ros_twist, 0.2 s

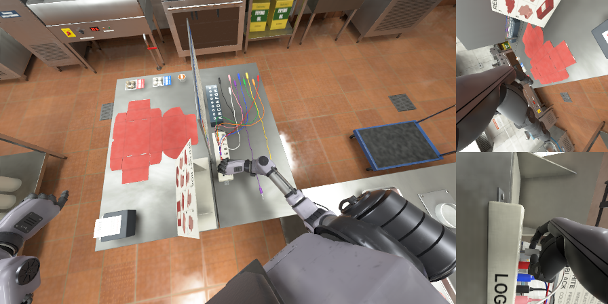R 431 -137 61, 88 23 -41, -11 95 30, 0, tips 12 36 106, 22 57 108, 5 45 63, -12 43 55, -28 41 51. L 546 431 353, 77 41 -49, -28 90 33, 71, tips 15 12 123, 26 -104 124, 5 -44 74, -11 -40 66, -27 -37 59. Base. Head -34 69. Camera 206 -32 843, 30 -20 -93, -57 -82 0

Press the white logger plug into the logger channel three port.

right_twist: {linear: {x: 0.001, y: -0.001, z: -0.018}, angular: {x: 0.00, y: 0.00, z: 0.00}}
right_gripper: {position: 0.000}
right_thumb: {thumb_x: 0.000, thumb_y: 0.000, thumb_z: 0.000}
right_index: {index_x: 0.000, index_y: 0.000, index_z: 0.000}
right_middle: {middle_x: 0.000, middle_y: 0.000, middle_z: 0.000}
right_ring: {ring_x: 0.000, ring_y: 0.000, ring_z: 0.000}
right_little: {little_x: 0.000, little_y: 0.000, little_z: 0.000}
left_twist: {linear: {x: 0.000, y: 0.000, z: 0.000}, angular: {x: 0.00, y: 0.00, z: 0.00}}
left_gripper: {position: 0.072}
left_thumb: {thumb_x: 0.000, thumb_y: 0.000, thumb_z: 0.000}
left_index: {index_x: 0.000, index_y: 0.000, index_z: 0.000}
left_middle: {middle_x: 0.000, middle_y: 0.000, middle_z: 0.000}
left_ring: {ring_x: 0.000, ring_y: 0.000, ring_z: 0.000}
left_little: {little_x: 0.000, little_y: 0.000, little_z: 0.000}
cmd_vel: {linear: {x: 0.000, y: 0.000}, angular: {z: 0.00}}
head: {pan: 0.00, tilt: 0.00}
